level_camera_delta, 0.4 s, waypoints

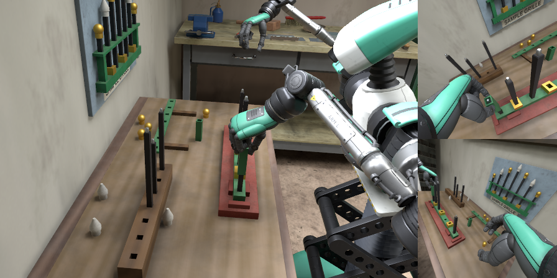R 174 337 1320, -5 91 -42, -87 -24 -42, 43, tips 15 18 124, 24 75 126, 6 76 125, -10 41 66, -21 39 60. L 102 433 745, 1 98 21, 100 1 -6, 8, tips 15 -30 124, 16 -60 126, 7 -45 62, -10 -43 56, -22 -41 51. Base. Camera 615, 2 48 88, 100 -5 0

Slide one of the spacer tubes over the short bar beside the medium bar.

R500500500500500500501t500500500i500500500m500501500r500500500l500500500 L501547500500499500492t501488497i501511496m500500500r500500500l500500500 B500500500
